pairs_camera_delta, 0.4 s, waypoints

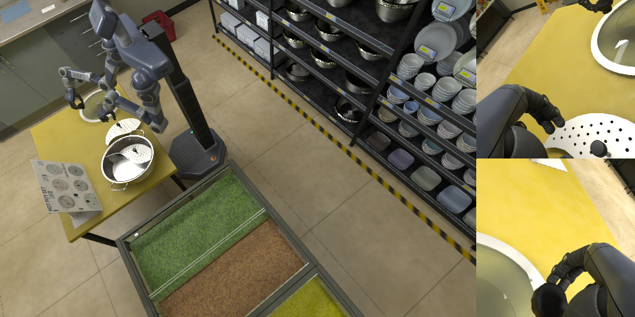R -1147 -389 1858, 13 47 87, -24 87 -43, 37, tips 15 19 124, 23 72 125, 5 72 125, -10 42 56, -22 41 51. L -837 -258 1678, 7 48 88, 100 -9 -2, 33, tips 15 -23 124, 24 -71 126, 6 -71 125, -10 -40 65, -22 -39 59. Base. Camera 2163, -13 -46 -88

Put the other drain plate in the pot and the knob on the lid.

R: position x=+0 y=+0 z=+0 grip=-14 thumb thumb_x=+1 thumb_y=+27 thumb_z=-7 index index_x=-2 index_y=-14 index_z=-3 middle middle_x=+0 middle_y=-13 middle_z=-4 ring ring_x=+0 ring_y=+1 ring_z=+0 little little_x=+0 little_y=+0 little_z=+0 | L: position x=+3 y=-1 z=+40 rotation rx=+2.6 ry=+8.1 rz=+15.2 grip=+4 thumb thumb_x=+0 thumb_y=+3 thumb_z=+0 index index_x=+0 index_y=-1 index_z=+0 middle middle_x=+0 middle_y=-1 middle_z=+0 ring ring_x=+0 ring_y=+0 ring_z=+0 little little_x=+0 little_y=+0 little_z=+0 | base forward=+0 left=+0 turn_left=+0.0
